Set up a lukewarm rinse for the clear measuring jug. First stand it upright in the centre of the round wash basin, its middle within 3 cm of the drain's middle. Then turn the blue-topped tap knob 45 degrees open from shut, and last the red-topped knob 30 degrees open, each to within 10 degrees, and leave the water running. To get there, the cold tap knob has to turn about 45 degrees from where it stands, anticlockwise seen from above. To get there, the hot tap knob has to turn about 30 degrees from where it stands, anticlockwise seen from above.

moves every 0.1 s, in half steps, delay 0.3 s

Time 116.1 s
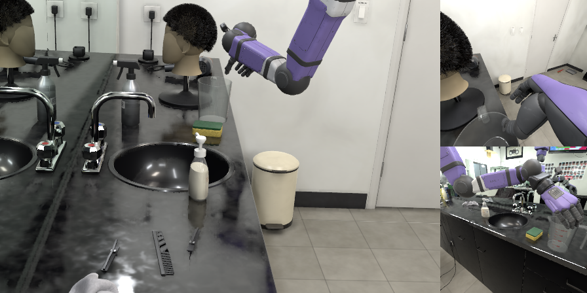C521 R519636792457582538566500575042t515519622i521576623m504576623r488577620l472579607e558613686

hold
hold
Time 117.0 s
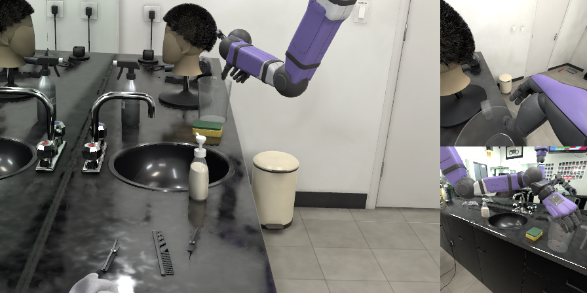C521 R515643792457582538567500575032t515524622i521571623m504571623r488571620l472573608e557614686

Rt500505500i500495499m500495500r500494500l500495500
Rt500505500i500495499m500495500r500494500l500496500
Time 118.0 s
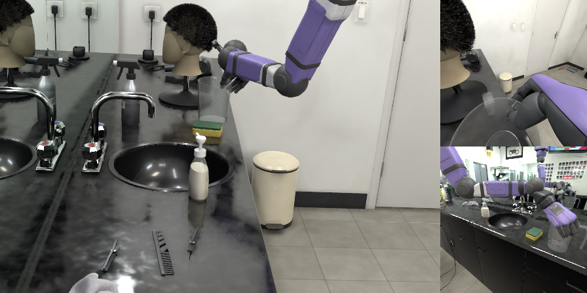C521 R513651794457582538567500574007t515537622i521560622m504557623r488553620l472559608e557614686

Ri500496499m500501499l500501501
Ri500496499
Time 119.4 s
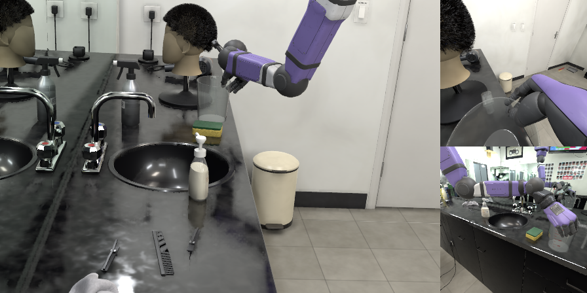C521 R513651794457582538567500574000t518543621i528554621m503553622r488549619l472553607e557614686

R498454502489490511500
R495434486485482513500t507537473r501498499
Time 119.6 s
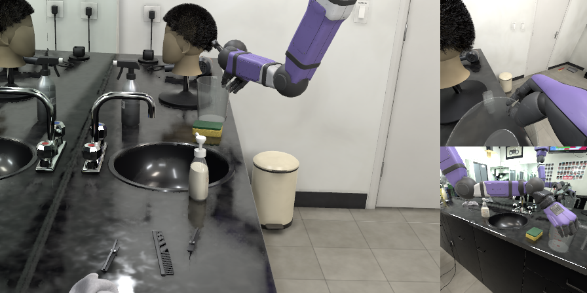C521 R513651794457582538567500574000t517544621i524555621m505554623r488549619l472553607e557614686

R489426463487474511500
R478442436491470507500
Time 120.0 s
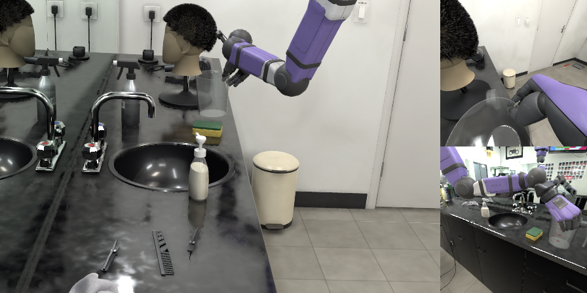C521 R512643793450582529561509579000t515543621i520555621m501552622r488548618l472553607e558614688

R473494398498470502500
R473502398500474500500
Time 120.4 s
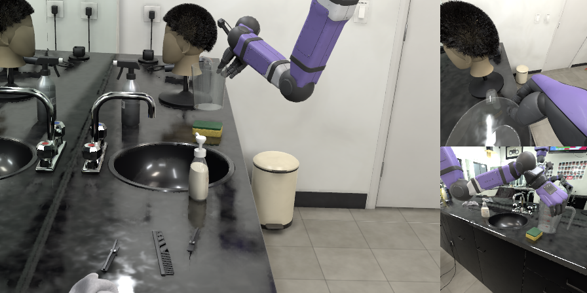C521 R507634776443581514542514590000t515543621i520555621m501552622r488548618l472553607e562617681

R477512400498476500500
R475514400498478502500
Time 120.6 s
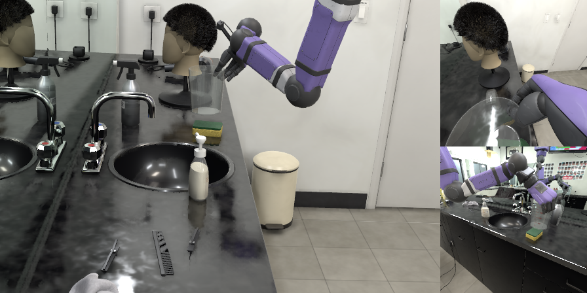C521 R504634765442581508533514593000t515543621i520555621m501552622r488548618l472553607e566619675

R477518398498480502500r500501500
R475520400500480500500
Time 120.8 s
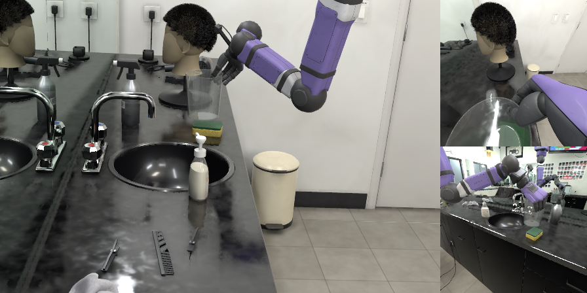C521 R501635753442581503525514596000t515543621i520555621m501552622r488548619l472553607e569620670

R473526402500480500500
R471532406498482500500r500497499
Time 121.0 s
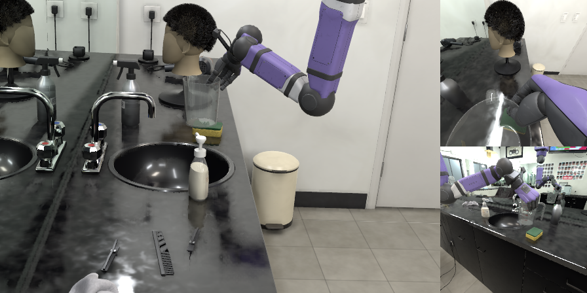C521 R499636742441581498517514598000t515543621i520555621m501552622r488548619l472553607e575621665

R472542408498482500500
R466550413498484500500
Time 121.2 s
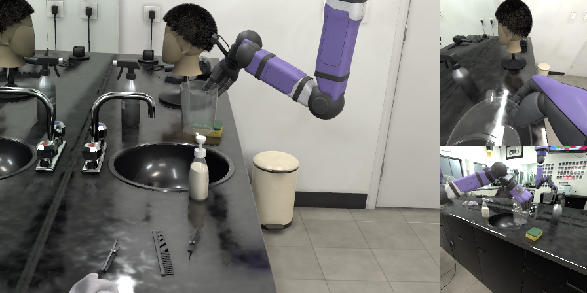C521 R496639731442581494510514599000t515543621i520555621m501552622r488549619l472553607e580621661

R469558418498486500500m504486492r500501500
R465566427500488502500
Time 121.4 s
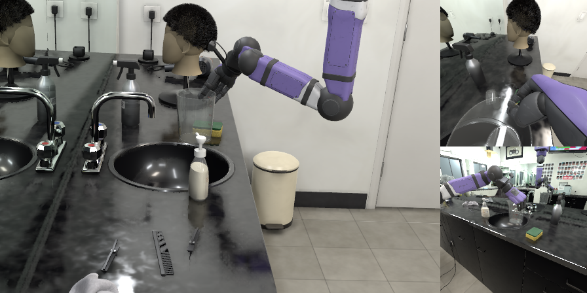C521 R493642721442581490503514599000t515543621i520555621m501552622r488549619l472553607e586621659

R470574434500488502500
R473578444498490500500r500498499
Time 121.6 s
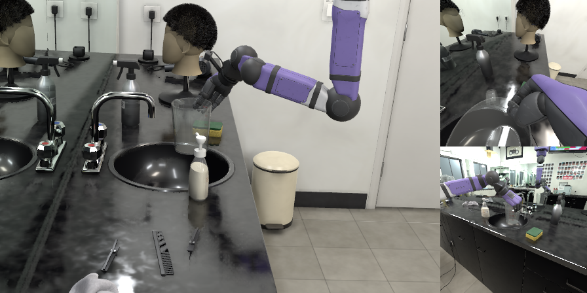C521 R490648712443581487497514599000t515543621i520555621m501552622r488548619l472553607e590621659

R476578454498492500500t506538473m502487493r501495498
R481570468500492500500
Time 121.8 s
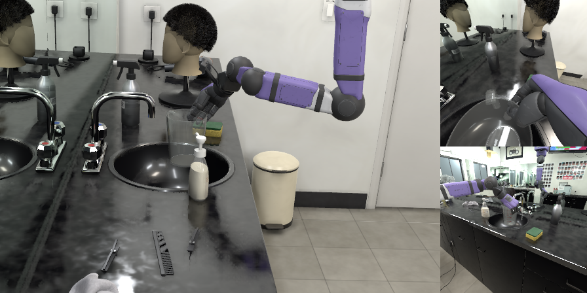C521 R486655703444581484493514599000t515543621i520555621m502552622r488549619l472553607e593621659

R488562479500494500500
R493550489498496500500t505539472i499477489m497490495r500499500
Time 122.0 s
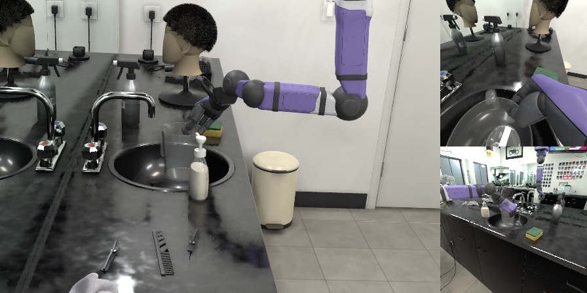C521 R483663697444581482489514598000t515543621i520555621m503553622r488549619l472553607e594620660

R495538492498496500500
R500520498
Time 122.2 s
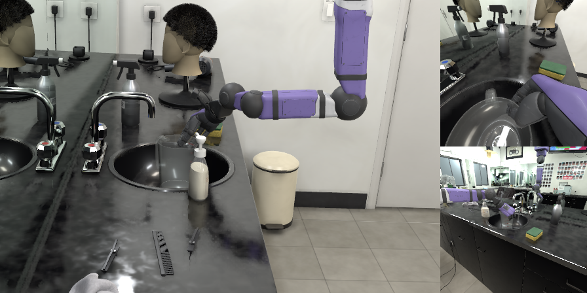C521 R481671693445581481486514598000t516543622i520554621m508553622r488547618l472553607e594620660

Rm500487493r500500499
hold
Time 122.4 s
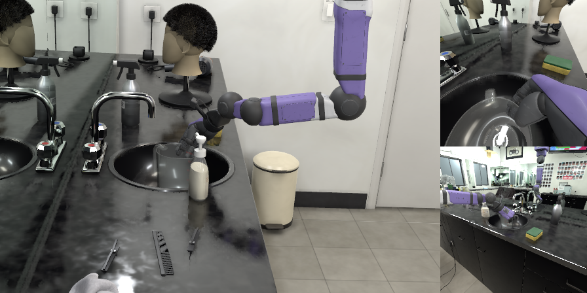C521 R480677691445581479484514598000t516543622i521554621m507553622r488547618l472553607e593621660

Rr501498499
R500500500
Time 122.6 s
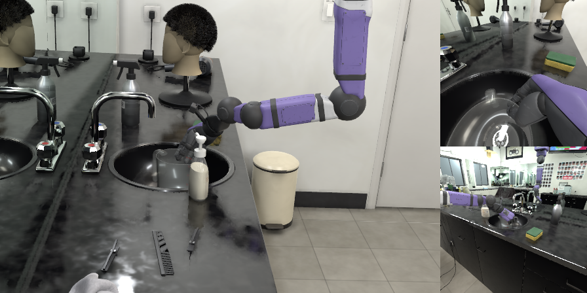C521 R480679691445581479483515598000t515543621i521554621m505553622r488548619l472553607e593621660

R498504500m502486492r501497499
R494508501
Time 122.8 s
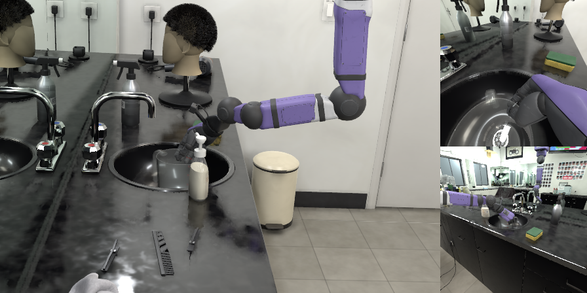C521 R480679691445581479483515598000t515543621i521554621m503553622r488549618l472553607e593621660

R494508501
R494508501m500488493
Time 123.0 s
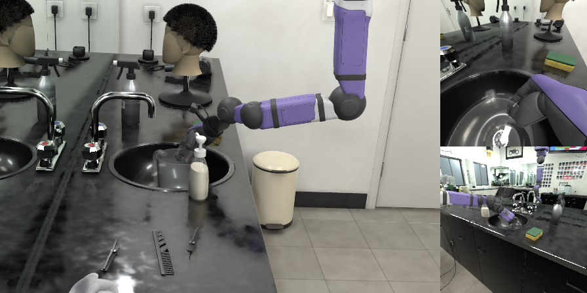C521 R480679691445581479483515598000t515543621i521554621m503553622r488549618l472553607e593621660

R498510498500500498500
R498510498t506539472m498489494
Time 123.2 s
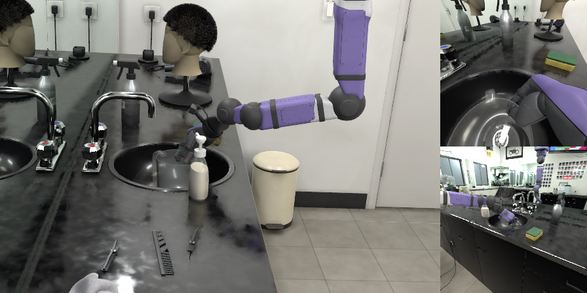C521 R480680691446581479483515598000t515543621i521554621m505553622r488549619l472553607e593621660

R498510500
R498510502
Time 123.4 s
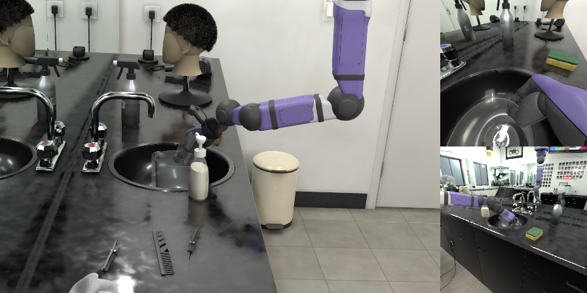C521 R479681691445581479483515598000t516543621i521554621m507553622r488549619l472553607e592621660

R500510500m499487493
R502510498
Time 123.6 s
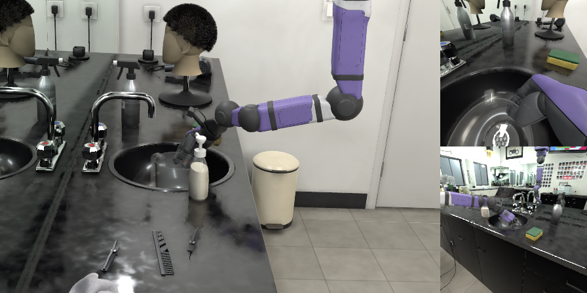C521 R479683691446582479483515598000t516543621i521554621m508554622r488549619l472553607e591621660

R500498500
R500494500m503487493
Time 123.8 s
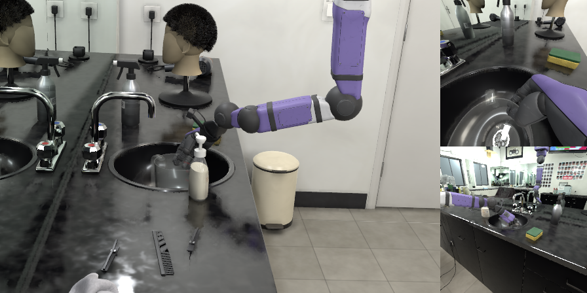C521 R479684691446582479484515598000t515543621i521554621m505554622r488549619l472553607e591621660

hold
hold
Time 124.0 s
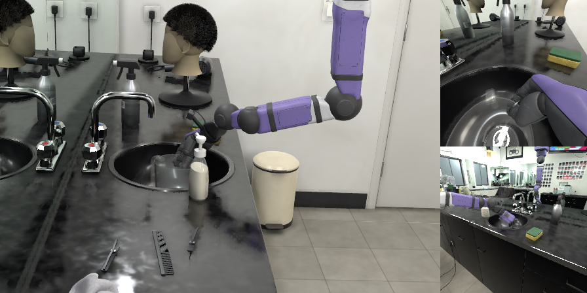C521 R479684691446581479483515598000t515544621i521555621m502552622r488548618l472553607e591621660

Rm499489494r500498499
hold
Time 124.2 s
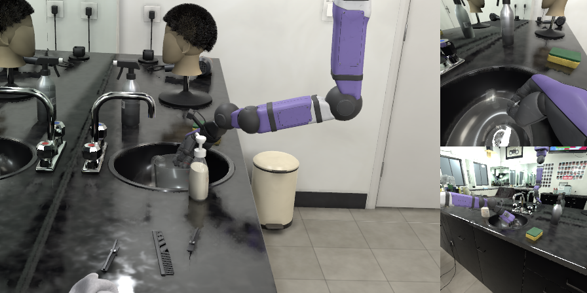C521 R479684691446582479484515598000t515543621i521555621m503553622r488548618l472553607e591621660

Rt503525486i499485494m500493497r500499499
Rt501504498i500497499m503499499r501500500
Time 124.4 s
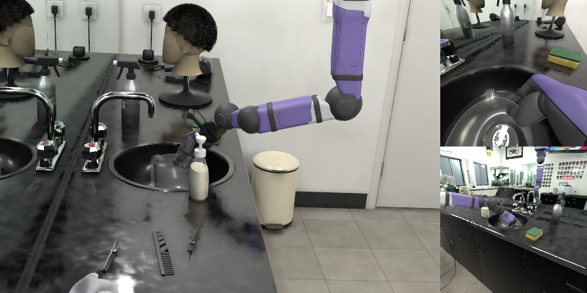C521 R479684691446582479483515598000t516543621i521555621m506553622r488548618l472553607e591621660

R500498500t501499500i499501500m503501500r500501500l500501500
R502496500t500498500i499503501m501502500r500502500l500503501
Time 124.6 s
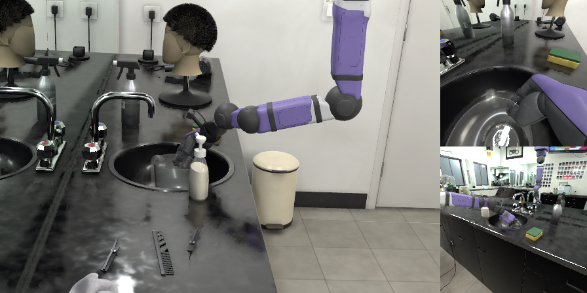C521 R479684691446582479483515598000t516543621i521555621m503553622r488548618l472553607e591621660

R502490500t500498499i500504501m501504500r500504500l500504501
R506474501t500494499i500505501m501507500r500510501l500508501
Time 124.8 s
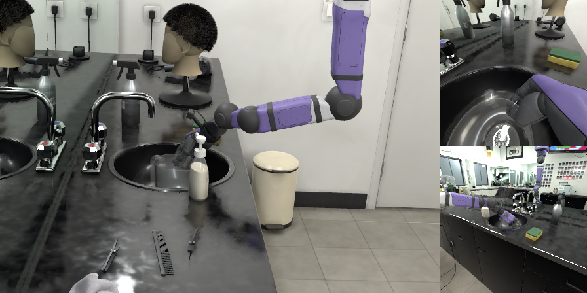C521 R479684691446582479483515598000t516542622i523555621m505554622r488549618l472553607e591621660

R505454506498502498500t499485500i499512501m500514500r500514501l500517501
R497434512494504497500t499479501i499519501m499521501r499522501l500520500
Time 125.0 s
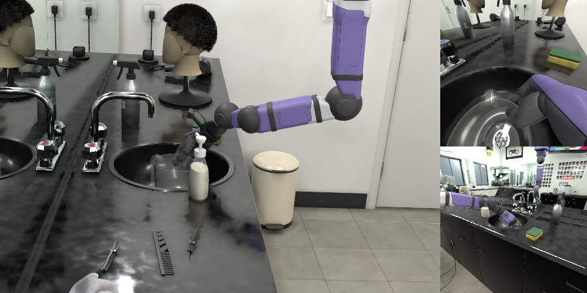C521 R479683691446581479483515598001t516540622i522556621m506555622r488549618l472554607e591621660

R474428518490504495500t499474501i499523500m498524501r499524501l499522498
R438440528485506493500t500480500i500519499m498519500r500519501l500517497
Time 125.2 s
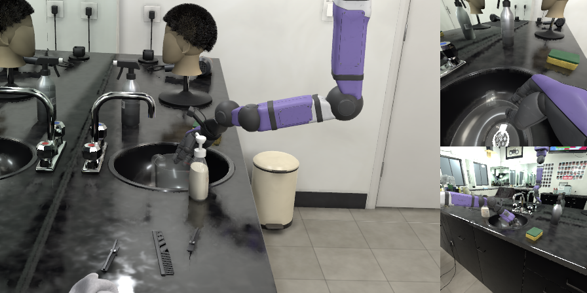C521 R479681691446581479483515598005t516538621i522559622m507558622r488554619l472558608e592621660

R407456536485508493500r500514499l501511497
R391464538485506493500m499504500r500508499l501506498
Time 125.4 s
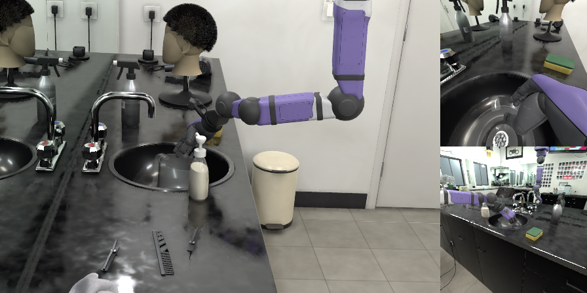C521 R479674692447582478485517597028t516526622i521570624m507570623r488566620l472571608e591621660

R392468532487506491500
R392468526487508491500
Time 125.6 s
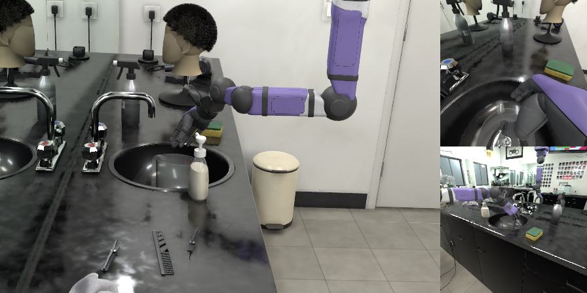C521 R474668695448582475487522597058t515511623i521584623m505585623r488581620l471583606e584621660

R391468518487508493500
R397472511489508493500
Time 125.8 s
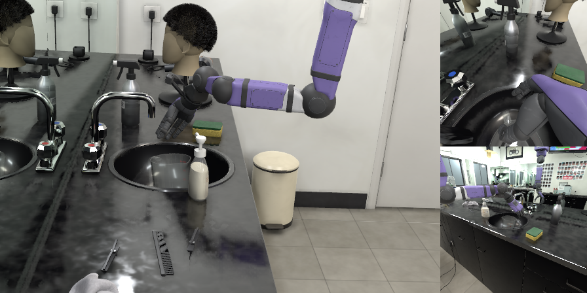C521 R462664699449581471490527596066t515507622i521588623m505589623r488587619l472588605e570621662

R404474505491508495500
R416474500493506495500
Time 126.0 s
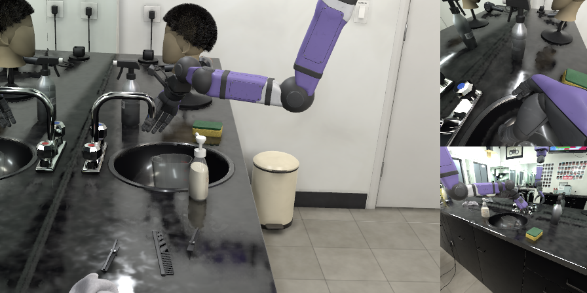C521 R451660701451582469494532594067t515507622i521588623m504589623r488589619l472589604e556618665

R432480498495506494500
R446484497498504496500
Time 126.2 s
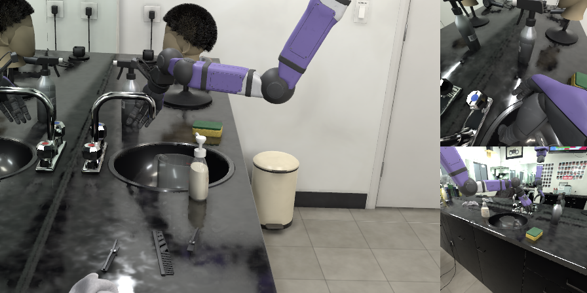C521 R440657703452581467498536593067t515506622i521588623m504589623r488589619l472589604e543613667

R466490497498504498500
R486494499
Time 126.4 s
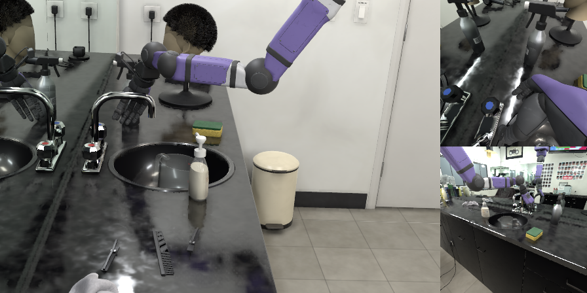C521 R431655703453581466501539592067t515506622i521588623m504589623r488589619l472589604e533607669

R496498498
hold
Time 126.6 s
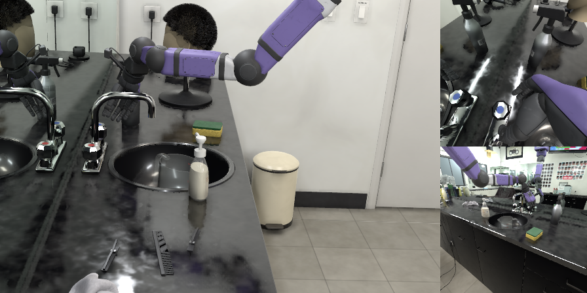C521 R424653702454582466503540592067t516506622i521588623m504589623r488589619l472589604e526602669

hold
hold
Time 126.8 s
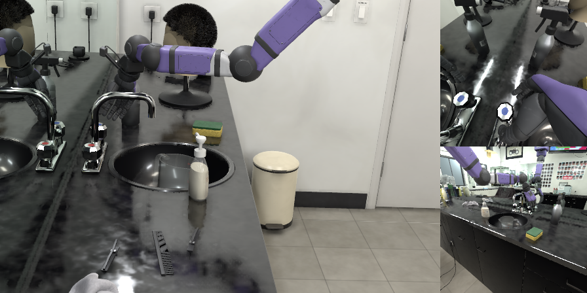C521 R422652702454582466504541591067t516506622i521588623m504589623r488589619l472589604e524601669

hold
R494518499
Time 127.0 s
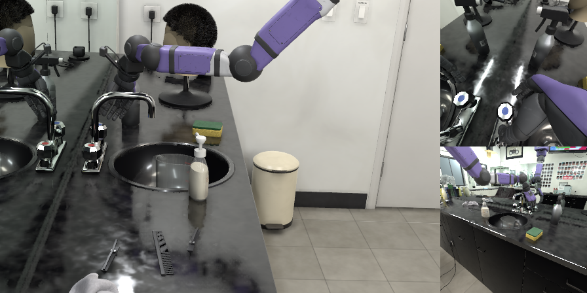C521 R422652702454582466504541591067t515506622i521588623m504589623r488589619l472589604e524601669

R486538495
R483550491500500498500
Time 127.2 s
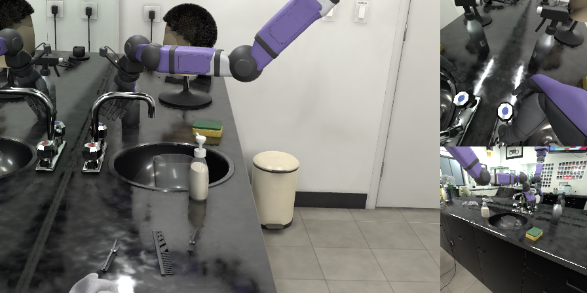C521 R422652702454582466504541591067t515506622i521588623m504589623r488589619l472589604e524601669

R483550489
R487544491500498500500
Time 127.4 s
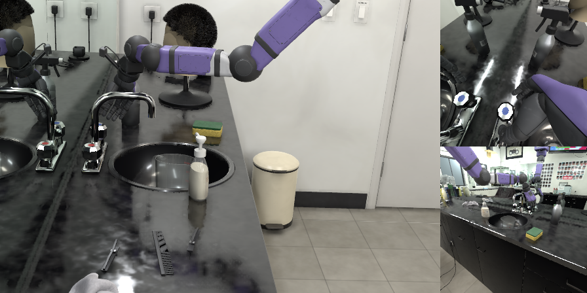C521 R422653702454582466504541591067t516506622i521588623m504589623r488589619l472589604e524601669

R491534493
R496518496
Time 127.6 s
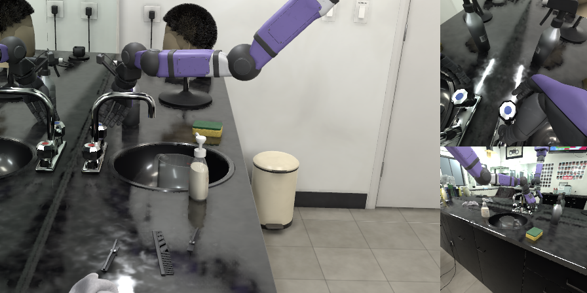C521 R420657701454582466504541591067t516506622i521588623m504589623r488589619l472589604e522600670

hold
hold
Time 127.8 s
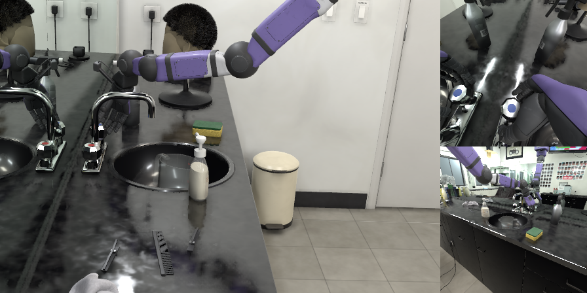C521 R418664700455582465504541591067t516506622i521588623m504589623r488589619l472589604e521598670

hold
hold
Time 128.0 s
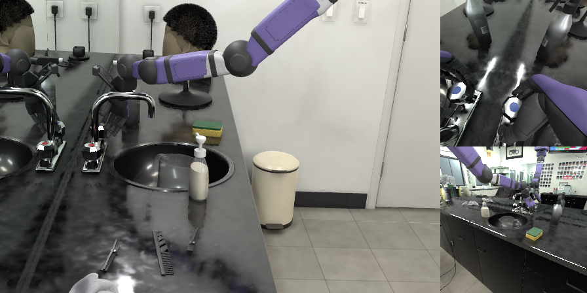C521 R418666700455582465503541591067t516506622i521588623m504589623r488589619l472589604e520598670

Rt499504500i500493500m500496500r500495500l500496501
Rt499512500i500485501m500488500r500488500l500489503
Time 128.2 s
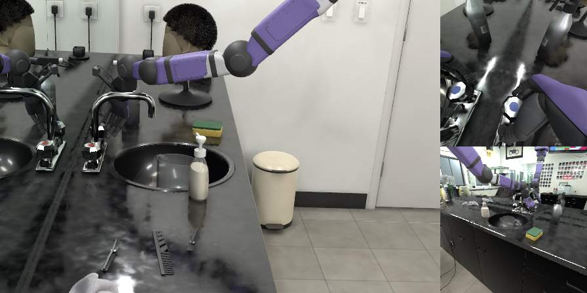C521 R418666700454582465503541591067t515506622i521588623m504589623r488589619l472589604e520598670

Rt500511500i500486500m500488500r500488500l500491502
Rt500508500i500496500m500488500r500488500l500492502
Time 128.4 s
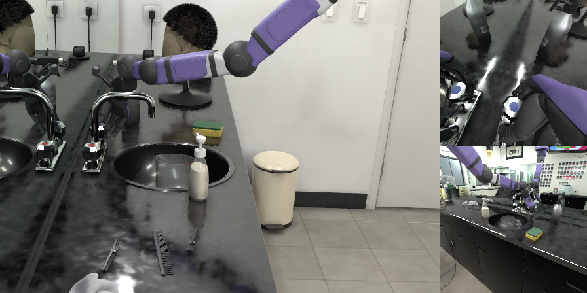C521 R418666700454582465503541591067t516506622i521588623m504589623r488589619l472589604e520598670

Rt500501500i500505499m500499499l500494501
Rt501510498i499496500m500495498r500501500l500499500
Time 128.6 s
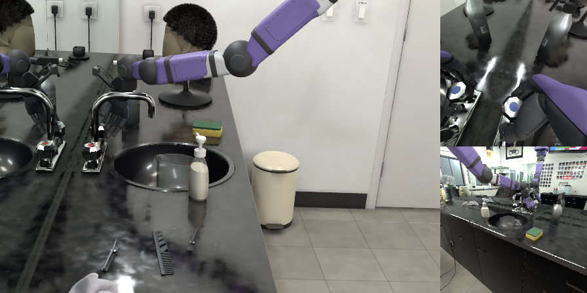C521 R418666700454582465503541591057t515511622i521581623m504584623r488583619l472584606e520598670

Rt503528492i499485499m500489497
Rt504539485i499476497m500483496
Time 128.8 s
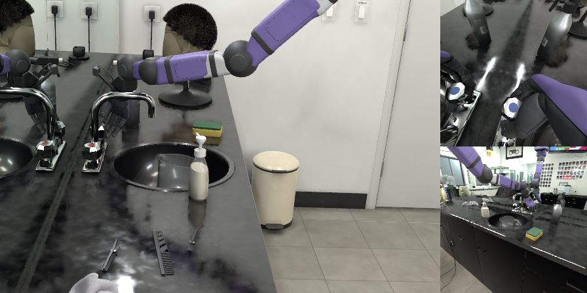C521 R418666700454582465504541591048t515516622i521579623m504580624r488575619l472579607e520598670

R500500500500498500500t504537486
R498500502500488500500t505540483i499472495m501477495r500494500l500495501
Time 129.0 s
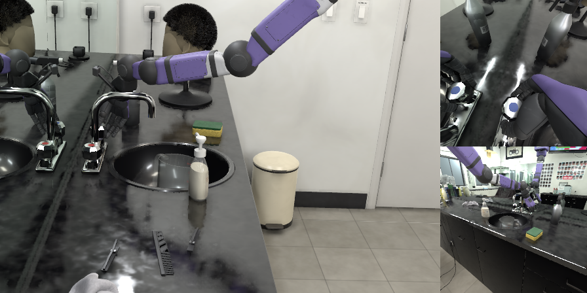C521 R418666700454582465503541591049t515517622i521581623m504581623r488573619l472576607e520598670

R498500504500478500500i499472494m501477494
R498500504500472500500t505540482
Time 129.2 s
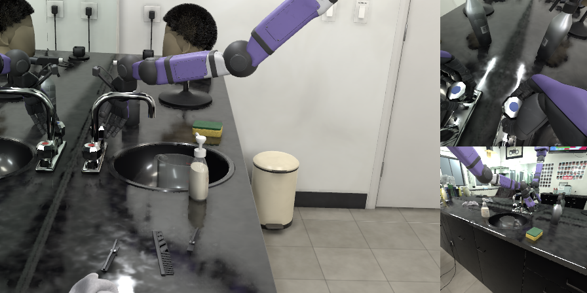C521 R418666700454582465503540591045t515520622i521579623m504581623r488576619l472577607e520598670

R496500504498468500500t505541481l501498500
R496498502498468500500t504539484i500476496m501481495
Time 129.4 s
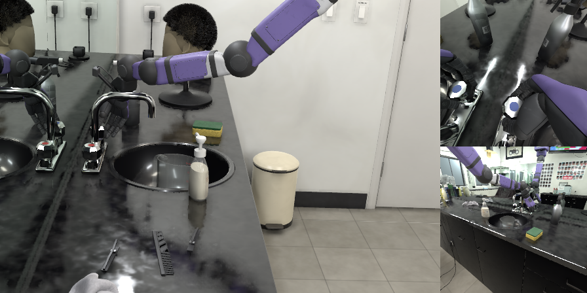C521 R418666700456582464500540592045t515520622i521579623m504580623r488575619l472576607e521598671

R496498502498468500500t505541483i500476495m501481495r500494499
R496498502498468500500t505543481i499475495m501480495
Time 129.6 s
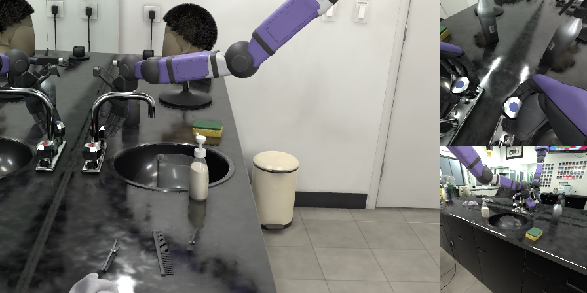C521 R418666700460583461491539592044t515519622i521578623m504579623r487571620l472573608e522599672

R496498502496468500500
R496498502496468500500r501499500
